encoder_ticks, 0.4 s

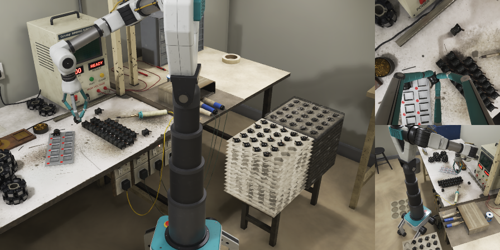R joints 63 39 -89 78 -114 78 57, 518 -220 833, -4 -15 -99, -97 24 0, 14, tips 0 -20 198, 3 2 198, -15 10 199. Torso joints 513. Base. Camera -202 1388 1785, 12 -85 -51, -99 -14 0
2762,2492,1041,2939,755,2935,2700,14,0,-20,198,3,2,198,-15,10,199,513,0,0,2048

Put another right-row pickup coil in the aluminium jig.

2742,2388,1075,2813,746,2957,2981,0,0,-10,196,-7,-3,194,-2,0,194,513,0,0,2048
